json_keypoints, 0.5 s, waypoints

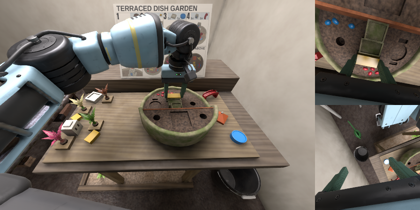R 276 -380 371, 0 0 -100, 0 100 0, 110. L 581 -3 92, -1 0 -100, -19 98 1, 55. Base. Head 9 46. Camera 238 12 379, 69 11 -72, 16 -99 0
{"right": {"points": [276.2, -380.3, 491.0, 276.4, -445.3, 371.0, 276.3, -315.3, 371.0]}, "left": {"points": [582.2, -3.9, 211.8, 574.1, 33.6, 92.0, 588.1, -40.2, 91.6]}, "base": [0.0, 0.0, 0.000], "head": [0.156, 0.805]}

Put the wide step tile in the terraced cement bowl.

{"left": {"points": [581.8, -3.9, 208.0, 572.5, 40.7, 88.2, 589.4, -47.9, 87.8]}, "base": [-0.1, 0.1, 0.000]}
